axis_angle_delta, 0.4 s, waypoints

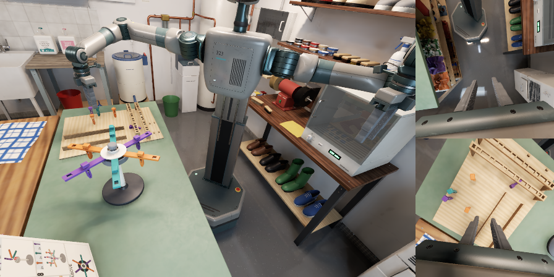R 378 -668 1054, 0 2 -100, 30 96 2, 35. L 362 551 1273, -1 0 -100, -70 71 1, 44. Base. Camera 1033 218 1595, -76 -24 -60, -37 92 10

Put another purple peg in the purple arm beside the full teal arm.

right position: -8.4 -14.7 -6.5; rotation: -0.02 0.01 -1.00 30.8
left position: 0.0 0.0 0.0
base: 0.0 0.0 0.0
